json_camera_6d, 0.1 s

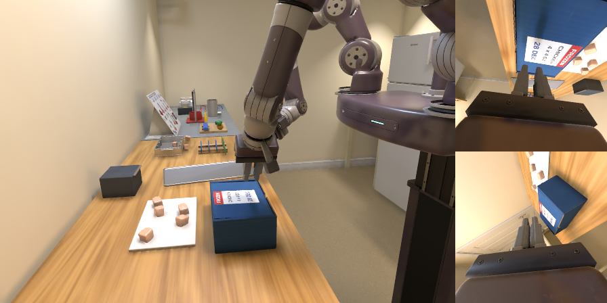R 91 -39 904, -68 54 -50, 45 84 30, 6. L 61 59 733, -5 68 73, -100 2 -9, 16. Base. Camera 423, -4 -96 -29
{"right": {"position": [0.091, -0.039, 0.904], "rotation": [-0.578, 0.020, 0.816, 0.446, 0.845, 0.296], "gripper": 0.006}, "left": {"position": [0.061, 0.059, 0.733], "rotation": [0.076, 0.729, -0.680, -0.996, 0.023, -0.086], "gripper": 0.016}, "base": [0.000, 0.000, 0.000]}

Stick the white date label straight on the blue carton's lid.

{"right": {"position": [0.091, -0.039, 0.904], "rotation": [-0.578, 0.020, 0.816, 0.447, 0.844, 0.296], "gripper": 0.008}, "left": {"position": [0.062, 0.058, 0.725], "rotation": [0.076, 0.729, -0.680, -0.996, 0.023, -0.086], "gripper": 0.016}, "base": [0.000, 0.000, 0.000]}
